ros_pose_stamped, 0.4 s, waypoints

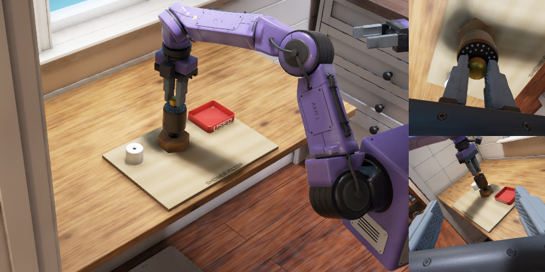R 447 -104 289, 35 93 -10, 89 -36 -26, 94. L 574 360 157, 0 0 -100, -89 -45 0, 24. Base. Camera -666 1014 1095, 69 -41 -60, -48 -88 5
right_pose: {position: {x: 0.4466, y: -0.1038, z: 0.2889}, orientation: {x: -0.661, y: -0.338, z: -0.495, w: 0.451}}
right_gripper: {position: 0.0940}
left_pose: {position: {x: 0.5740, y: 0.3600, z: 0.1565}, orientation: {x: -0.853, y: 0.522, z: -0.001, w: 0.001}}
left_gripper: {position: 0.0238}
base: {forward: 0.0000, left: 0.0000, turn_left: 0.000}

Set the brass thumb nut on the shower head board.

right_pose: {position: {x: 0.4467, y: -0.1039, z: 0.2888}, orientation: {x: -0.661, y: -0.338, z: -0.495, w: 0.451}}
left_pose: {position: {x: 0.5229, y: 0.4147, z: 0.1523}, orientation: {x: -0.853, y: 0.522, z: -0.001, w: 0.001}}
left_gripper: {position: 0.0125}
base: {forward: 0.0001, left: 0.0000, turn_left: 0.000}
